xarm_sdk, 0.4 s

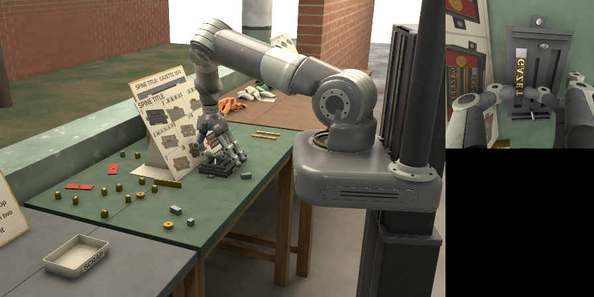R 428 -530 832, -8 2 -100, -95 31 8, 12, tips 0 -19 157, 30 103 174, 0 16 159, -30 108 171. Base. Camera 214 1041 1462, 11 -93 -35, -99 -12 0
arm.set_servo_cartesian([428.1, -530.5, 831.9, 175.5, -0.1, -107.8])
arm.set_gripper_position(65)
arm.move_thumb(0.0, -19.0, 157.1)
arm.move_index(30.3, 102.7, 173.6)
arm.move_middle(0.0, 16.0, 159.4)
arm.move_ring(-30.3, 107.7, 170.5)
base.move(0.0, 0.0, 0.0)

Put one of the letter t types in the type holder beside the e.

arm.set_servo_cartesian([428.1, -530.3, 832.5, 175.4, -0.2, -107.8])
arm.set_gripper_position(52)
arm.move_thumb(0.0, -20.0, 157.2)
arm.move_index(30.3, 103.7, 173.6)
arm.move_middle(0.0, 15.0, 159.4)
arm.move_ring(-30.3, 107.8, 170.5)
